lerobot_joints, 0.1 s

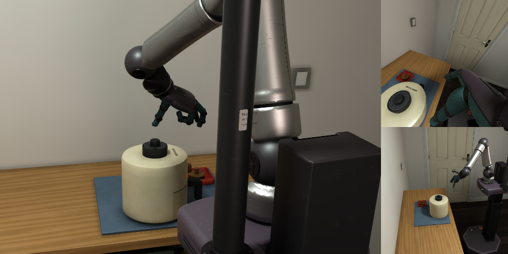R joints -5 18 26 110 -53 72 161, 483 51 349, 41 -4 -91, -12 -99 -1, 96, tips 16 -12 123, 24 104 125, 7 106 125, -10 41 66, -21 39 60. Torso joints 882. Base. Camera -693 472 778, 88 -34 -33, -35 -93 3
{"j1.pos": -4.6, "j2.pos": 18.1, "j3.pos": 26.0, "j4.pos": 110.2, "j5.pos": -53.5, "j6.pos": 72.0, "j7.pos": 161.4, "grip.pos": 100, "thumb_x.pos": 15.5, "thumb_y.pos": -12.3, "thumb_z.pos": 123.0, "index_x.pos": 23.6, "index_y.pos": 104.4, "index_z.pos": 124.8, "middle_x.pos": 6.8, "middle_y.pos": 106.0, "middle_z.pos": 125.3, "ring_x.pos": -9.9, "ring_y.pos": 40.5, "ring_z.pos": 66.3, "little_x.pos": -20.9, "little_y.pos": 38.8, "little_z.pos": 59.9, "t1.pos": 882.1, "forward.pos": 0.0, "left.pos": 0.0, "turn_left.pos": 0.0}

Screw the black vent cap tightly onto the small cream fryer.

{"j1.pos": -4.9, "j2.pos": 16.4, "j3.pos": 26.2, "j4.pos": 112.5, "j5.pos": -54.0, "j6.pos": 71.4, "j7.pos": 162.0, "grip.pos": 100, "thumb_x.pos": 15.6, "thumb_y.pos": -12.5, "thumb_z.pos": 123.2, "index_x.pos": 23.7, "index_y.pos": 106.2, "index_z.pos": 124.5, "middle_x.pos": 6.7, "middle_y.pos": 106.2, "middle_z.pos": 125.3, "ring_x.pos": -9.9, "ring_y.pos": 40.6, "ring_z.pos": 66.3, "little_x.pos": -20.6, "little_y.pos": 38.7, "little_z.pos": 59.9, "t1.pos": 882.1, "forward.pos": 0.1, "left.pos": -0.1, "turn_left.pos": 0.0}
